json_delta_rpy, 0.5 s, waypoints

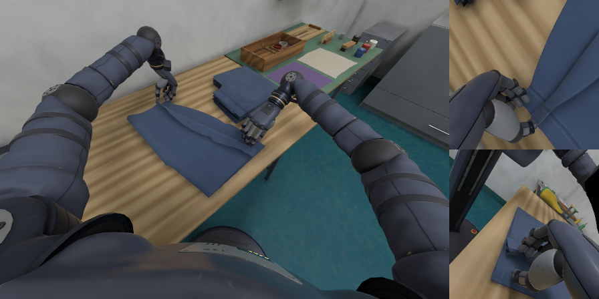R 474 -22 36, -28 19 -94, -77 53 34, 29, tips 15 25 125, 21 69 126, 4 68 125, -13 69 122, -27 71 109. L 622 397 42, -39 43 -82, -68 47 57, 29, tips 15 -25 124, 21 -68 125, 4 -69 125, -12 -69 122, -28 -71 109. Base. Head 12 56. Camera 120 15 487, 55 12 -83, 21 -98 0

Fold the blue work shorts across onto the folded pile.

{"right": {"position": {"x": 7.4, "y": -5.3, "z": 1.1}, "rotation": {"roll": -1.1, "pitch": -1.6, "yaw": 0.0}, "thumb": {"thumb_x": 0.1, "thumb_y": 0.1, "thumb_z": 0.0}, "index": {"index_x": 0.1, "index_y": 0.6, "index_z": -0.1}, "middle": {"middle_x": 0.0, "middle_y": 0.4, "middle_z": 0.2}, "ring": {"ring_x": 0.0, "ring_y": 0.1, "ring_z": 0.4}, "little": {"little_x": 0.1, "little_y": 0.1, "little_z": 0.0}}, "left": {"position": {"x": 7.1, "y": -4.1, "z": 1.0}, "rotation": {"roll": -1.1, "pitch": -1.6, "yaw": 0.0}, "thumb": {"thumb_x": -0.1, "thumb_y": -0.1, "thumb_z": 0.0}, "index": {"index_x": 0.1, "index_y": -0.4, "index_z": 0.1}, "middle": {"middle_x": 0.1, "middle_y": 0.0, "middle_z": -0.5}, "ring": {"ring_x": 0.0, "ring_y": -0.1, "ring_z": 0.0}, "little": {"little_x": 0.1, "little_y": -0.1, "little_z": 0.0}}}
